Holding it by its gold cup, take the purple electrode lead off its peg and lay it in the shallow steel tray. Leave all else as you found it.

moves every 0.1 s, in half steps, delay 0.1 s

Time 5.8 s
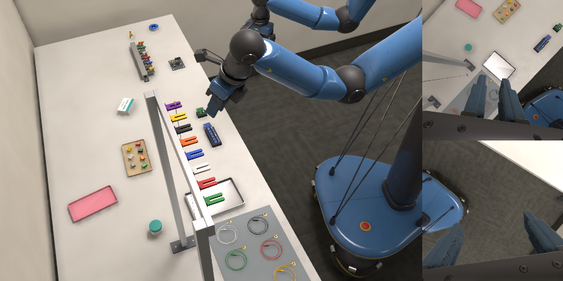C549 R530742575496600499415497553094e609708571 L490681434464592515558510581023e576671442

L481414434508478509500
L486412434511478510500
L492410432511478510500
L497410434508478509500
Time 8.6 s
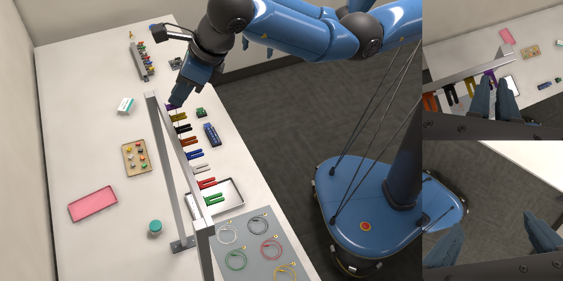C549 R530742575496600499415497553094e609708571 L474638399451587509518500598015e567622424

L492508502
L497502499
hold
L500498500
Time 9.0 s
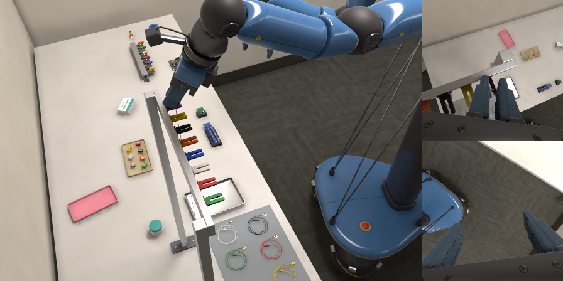C549 R530742575496600499415497553094e609708571 L471640399451586509518500598015e567621425

L500500500500500500485
hold
hold
hold
hold
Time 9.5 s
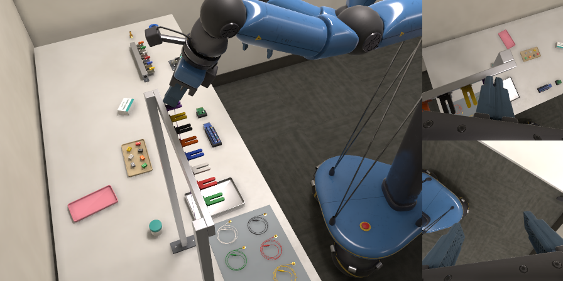C549 R530742575496600499415497553094e609708571 L471640399451586509518500598002e567620425

hold
hold
hold
hold
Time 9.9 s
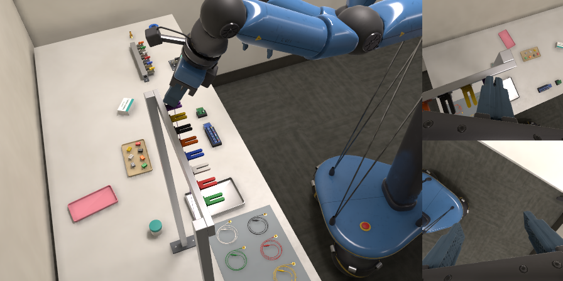C549 R530742575496600499415497553094e609708571 L471640399450586509518500598002e567620425

hold
hold
hold
hold
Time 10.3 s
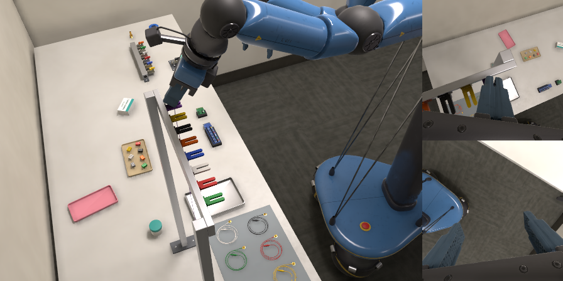C549 R530742575496600499415497553094e609708571 L471640399450586509518500598002e567620425

hold
hold
hold
hold
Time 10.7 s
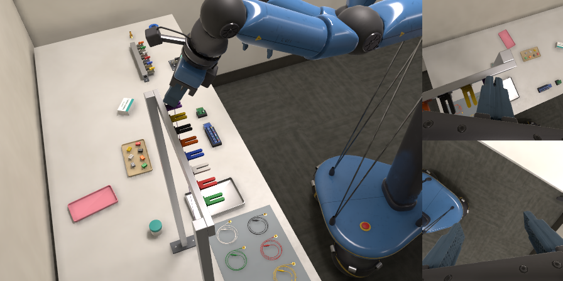C549 R530742575496600499415497553094e609708571 L471640399450586509518500598002e567620425

hold
hold
hold
hold
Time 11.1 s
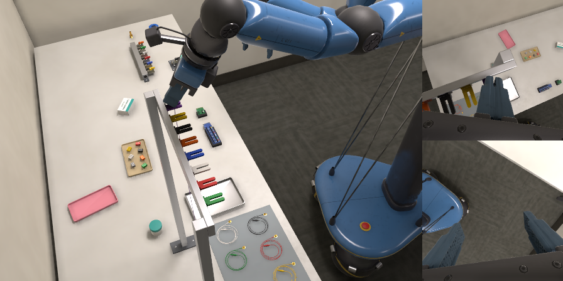C549 R530742575496600499415497553094e609708571 L471640399450586509518500598002e567620425

hold
hold
hold
hold
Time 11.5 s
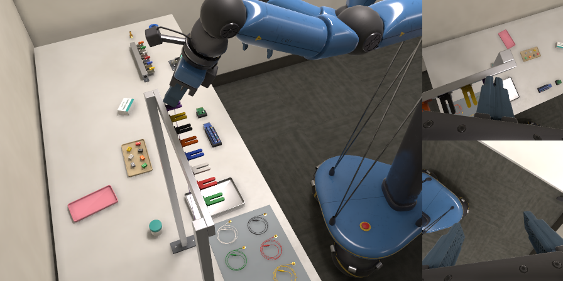C549 R530742575496600499415497553094e609708571 L471640399450586509518500598002e567620425

hold
hold
hold
hold
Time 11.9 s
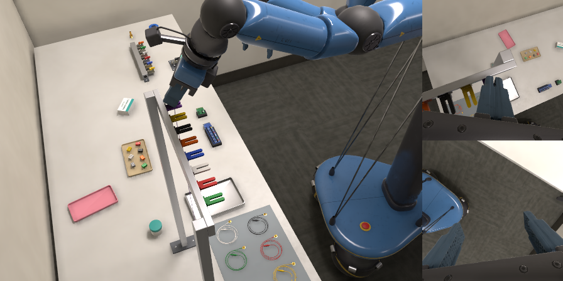C549 R530742575496600499415497553094e609708571 L471640399450586509518500598002e567620425

hold
hold
hold
hold
